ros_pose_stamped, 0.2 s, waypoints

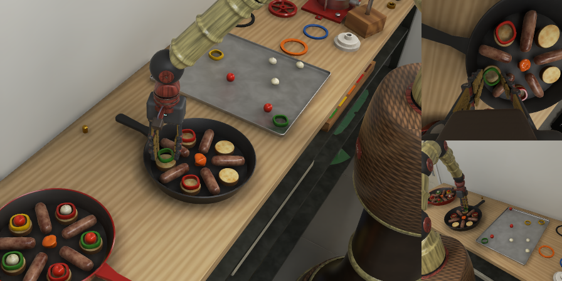R 718 47 58, -1 0 -100, -99 13 1, 45. Base. Camera 621 1237 1226, -1 -73 -68, -100 -5 7
pose: {position: {x: 0.7177, y: 0.0472, z: 0.0575}, orientation: {x: 0.661, y: -0.750, z: -0.003, w: 0.006}}
gripper: {position: 0.0448}
base: {forward: 0.0000, left: 0.0000, turn_left: 0.000}

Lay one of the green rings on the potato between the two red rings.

pose: {position: {x: 0.7177, y: 0.0473, z: 0.0479}, orientation: {x: 0.658, y: -0.753, z: -0.003, w: 0.002}}
gripper: {position: 0.0420}
base: {forward: 0.0001, left: 0.0000, turn_left: 0.000}
